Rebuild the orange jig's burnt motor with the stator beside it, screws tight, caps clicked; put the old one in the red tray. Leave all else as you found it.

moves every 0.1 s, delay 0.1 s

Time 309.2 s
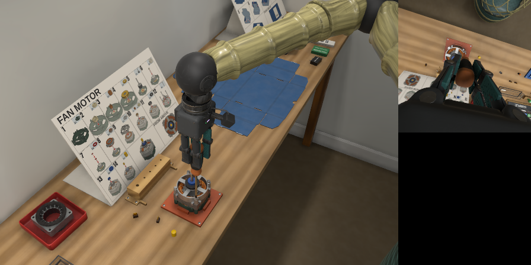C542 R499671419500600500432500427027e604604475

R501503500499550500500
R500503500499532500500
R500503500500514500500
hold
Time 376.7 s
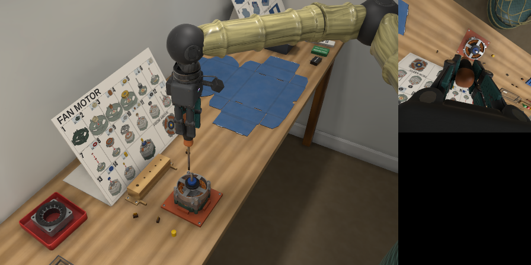C542 R493668443501600499486499401027e609614476

R499500499500448500500
R499500499501448500500e498501500
R500499499501448500500
R500499499500449500500e499501500
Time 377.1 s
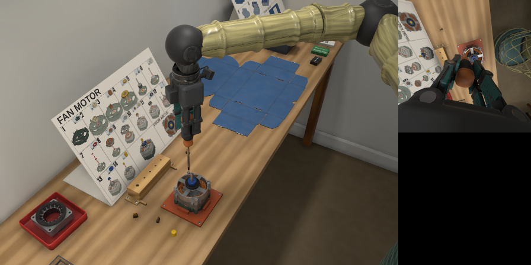C542 R493669443502600500560499420027e608614476

R500499499500449500500
R500500499500449500500e499503500
R500499499500448500500
R500500499500448500500e500502500
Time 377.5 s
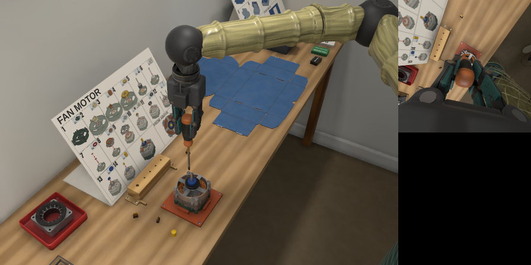C542 R493669443501600500599499485027e608614476

R500500499500448500500
R500500499500448500500e500503500
R500499499500449500500
R500500499500449500500e501501500
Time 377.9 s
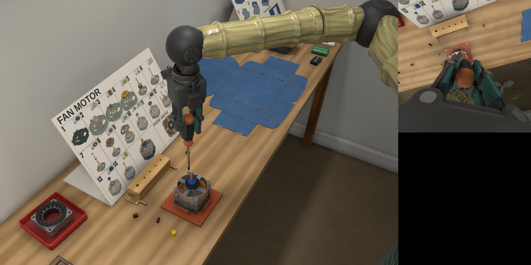C542 R493669443501600501580499560027e608615476

R500498499500449500500
R500499499500462500500e500503500
R500499499500482500500
hold
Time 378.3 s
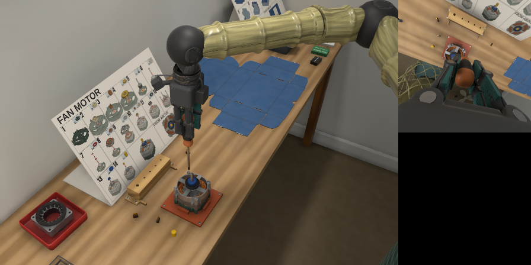C542 R493669443500600501538499592027e608616476

hold
hold
R500502499
R499504499
R499506499
